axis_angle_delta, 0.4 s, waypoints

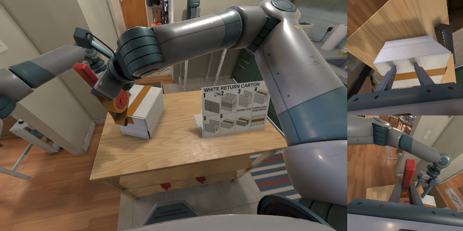R 500 192 396, 45 68 -57, 89 -38 25, 22. L 676 180 209, -16 -38 -91, 92 -38 0, 62. Base. Head -8 48. Camera 132 -10 639, 66 -9 -75, -14 -99 0

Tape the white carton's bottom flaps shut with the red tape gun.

right position: 0.4 -0.3 1.2; rotation: 0.85 0.51 -0.14 1.0; gripper: 0.0
left position: -0.1 0.0 -0.8; rotation: 0.29 -0.60 -0.74 0.5; gripper: 6.2
base: 0.0 0.0 0.0
head: 0.2 0.0
